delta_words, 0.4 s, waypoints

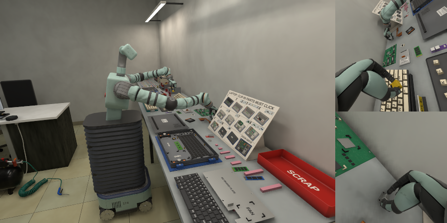R 345 518 1344, 0 100 0, 96 0 29, 8, tips 13 25 104, 13 55 105, 6 36 62. L 44 371 1748, 1 100 0, -75 0 66, 5, tips 12 -28 104, 13 -53 105, 5 -38 53. Base. Camera 534, -1 32 95, 100 3 0

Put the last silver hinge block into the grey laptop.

R right 1 down 1 cw 1 close 8t500506500i501494500m500500500 L near 1 close 5t503488496i502511496m500500500 B501500500
